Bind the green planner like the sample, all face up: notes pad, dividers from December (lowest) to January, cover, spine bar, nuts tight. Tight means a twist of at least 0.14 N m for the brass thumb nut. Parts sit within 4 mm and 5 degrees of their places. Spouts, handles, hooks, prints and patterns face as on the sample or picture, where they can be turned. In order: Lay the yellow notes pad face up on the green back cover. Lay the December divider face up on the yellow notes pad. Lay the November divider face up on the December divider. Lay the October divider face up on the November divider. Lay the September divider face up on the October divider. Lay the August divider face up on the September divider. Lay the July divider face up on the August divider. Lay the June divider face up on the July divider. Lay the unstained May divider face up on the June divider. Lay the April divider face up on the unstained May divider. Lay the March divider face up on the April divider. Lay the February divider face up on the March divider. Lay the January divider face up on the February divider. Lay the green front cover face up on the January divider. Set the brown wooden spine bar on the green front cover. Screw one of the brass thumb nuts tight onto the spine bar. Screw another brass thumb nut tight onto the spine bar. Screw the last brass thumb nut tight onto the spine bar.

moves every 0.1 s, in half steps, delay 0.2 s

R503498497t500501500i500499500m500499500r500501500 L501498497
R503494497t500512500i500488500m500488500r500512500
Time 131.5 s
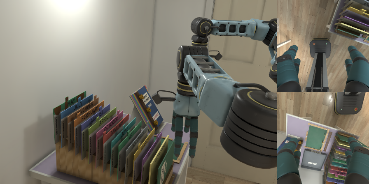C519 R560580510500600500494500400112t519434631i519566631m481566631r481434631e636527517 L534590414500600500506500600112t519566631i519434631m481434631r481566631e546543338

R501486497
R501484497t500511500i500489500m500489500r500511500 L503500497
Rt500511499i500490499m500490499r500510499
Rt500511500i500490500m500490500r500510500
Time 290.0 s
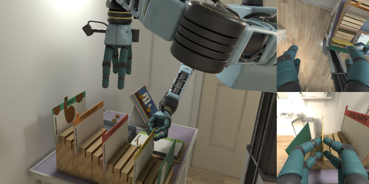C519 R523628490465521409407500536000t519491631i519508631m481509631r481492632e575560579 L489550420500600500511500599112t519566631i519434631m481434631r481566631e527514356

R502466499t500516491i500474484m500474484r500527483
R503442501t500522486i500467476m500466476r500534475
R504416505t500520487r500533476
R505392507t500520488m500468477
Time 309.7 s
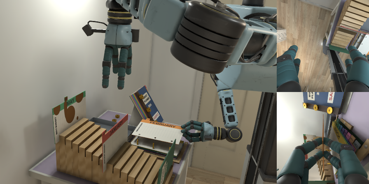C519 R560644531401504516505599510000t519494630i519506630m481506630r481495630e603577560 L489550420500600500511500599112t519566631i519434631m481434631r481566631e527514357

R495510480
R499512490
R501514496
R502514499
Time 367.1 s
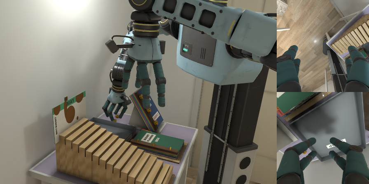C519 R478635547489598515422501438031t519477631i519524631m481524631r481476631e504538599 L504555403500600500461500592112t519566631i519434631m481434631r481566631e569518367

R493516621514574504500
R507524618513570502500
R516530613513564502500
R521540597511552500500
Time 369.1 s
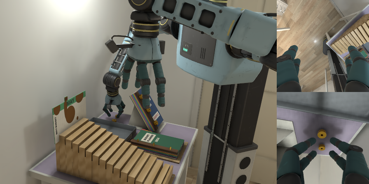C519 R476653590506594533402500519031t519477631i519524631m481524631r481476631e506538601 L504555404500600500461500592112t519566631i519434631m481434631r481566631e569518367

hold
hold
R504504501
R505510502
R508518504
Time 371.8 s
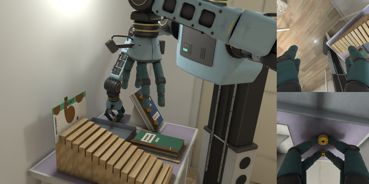C519 R478660591506594533402500519019t519483631i519519631m481512629r481490629e505543599 L504555404500600500461500592112t519566631i519434631m481434631r481566631e569518367

R500442489
R497432484500498500500
R491426474500494500500
R484430459500486500500
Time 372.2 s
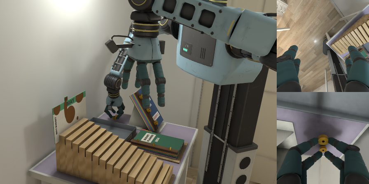C519 R478653590506594534402500519019t519483631i519519631m481511628r481491628e506538601 L504555404500600500461500592112t519566631i519434631m481434631r481566631e569518367

R473438440500474500500
R460448421500462500500
R451456409500454500500
R446462400500450500500
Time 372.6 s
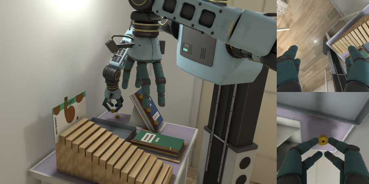C519 R475641584503594534401500511019t519483631i519519631m481511628r481491628e507532602 L504555404500600500461500592112t519566631i519434631m481434631r481566631e569518367

R446466398500448500500
R446466398500446500500e464536470
R449468401501444502500e464532468
R454472410501438502500e469528471
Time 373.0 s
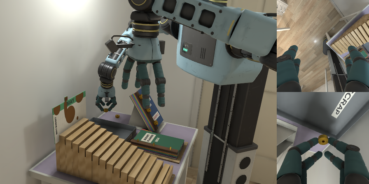C519 R465634567494594533402500483019t519483631i519519631m481511628r481491628e504537600 L504555404500600500461500592112t519566631i519434631m481434631r481566631e569518367

R465480423501432502500
R476488438500424500500
R485496452500414500500
R493504462500408500500
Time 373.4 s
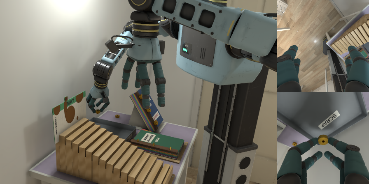C519 R457630552483594529414500449019t519483631i519519631m481511628r481491628e499542595 L504555403500600500461500592112t519566631i519434631m481434631r481566631e569518367

R497506467500406500500
R500508468498406501500
R500506468498406501500
R510506467498412501500
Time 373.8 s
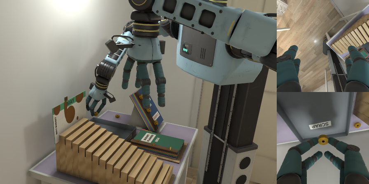C519 R454630544470594517452500413019t519483631i519519631m481511628r481491628e499542595 L504555403500600500461500592112t519566631i519434631m481434631r481566631e569518367

R523506469501424502500
R545506465501442502500
R568504464500462500500
R588504461500478500500
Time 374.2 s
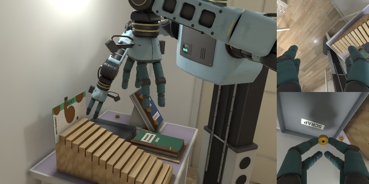C519 R455631538466594499502500400019t519483631i519519631m481511628r481491628e501540597 L504555403500600500460500592112t519566631i519434631m481434631r481566631e569518367

R601506461500488500500
R605506461500492500500
R607506461500492500500
R607506461499492498500
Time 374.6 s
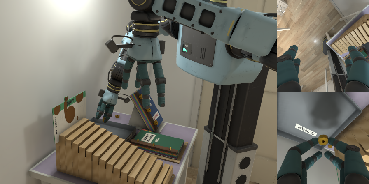C519 R468632531466594493520500402019t519483631i519519631m481511628r481491628e502541598 L504555403500600500461500592112t519566631i519434631m481434631r481566631e569518367

R605504461499492498500
R605504461500494500500e495546479
R605506461500494500500
R607506461500494500500
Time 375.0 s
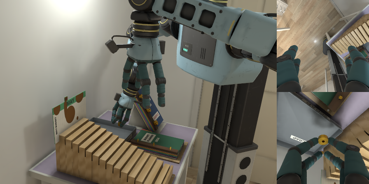C519 R486633524467594492525500403019t519483631i519519631m481511628r481491628e503546596 L504555403500600500461500592112t519566631i519434631m481434631r481566631e569518367

R607506461499492498500
R607504461499492498500
R607504461499492498500
R607504461500492500500
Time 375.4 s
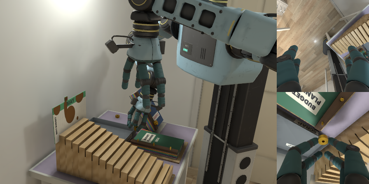C519 R504635517467594490529500404019t519483631i519519631m481511628r481491628e503556591 L504555403500600500461500592112t519566631i519434631m481434631r481566631e569518367

R605506461500492500500
R601508463
R592512466500494500500
R576518474
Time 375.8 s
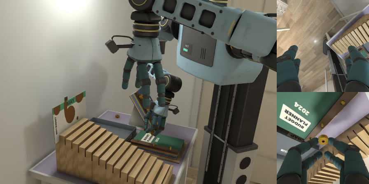C519 R522636510468594489533500406019t519483631i519519631m481511628r481491628e507570584 L504555403500600500461500592112t519566631i519434631m481434631r481566631e569518367

R555524483499496498500
R533524491
R516520497
R506514500
